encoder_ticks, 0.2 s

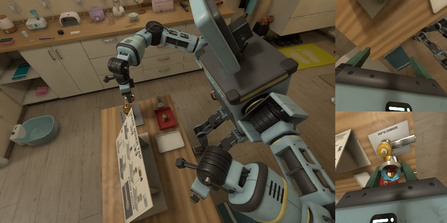R joints 135 29 -105 82 -74 87 54, 574 -170 194, -1 -1 -100, -6 -100 1, 55. L joints 145 77 -98 123 106 -103 -4, 383 371 239, 0 0 -100, -78 -63 0, 110. Torso joints 397. Base. Camera 515 457 825, -15 -59 -80, -96 28 -3
3588,2375,854,2979,1211,3039,2659,55,3702,2925,932,3445,3252,880,2003,110,397,0,0,2048

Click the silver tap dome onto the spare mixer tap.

3556,2323,858,2884,1195,3031,2574,44,3703,2924,932,3446,3253,880,2004,110,397,0,0,2048
